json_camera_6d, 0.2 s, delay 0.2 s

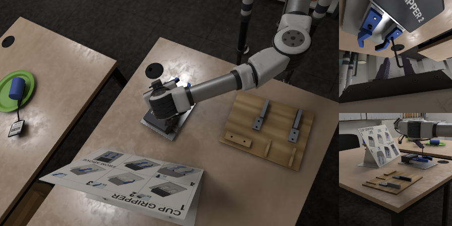R -32 -92 811, -7 -32 95, -90 42 7, 32. Camera 821, -21 -37 -90
{"arm": {"position": [-0.032, -0.092, 0.811], "rotation": [0.423, 0.849, 0.317, -0.903, 0.423, 0.073], "gripper": 0.032}}

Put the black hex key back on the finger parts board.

{"arm": {"position": [-0.033, -0.093, 0.813], "rotation": [0.423, 0.849, 0.317, -0.903, 0.423, 0.073], "gripper": 0.000}}
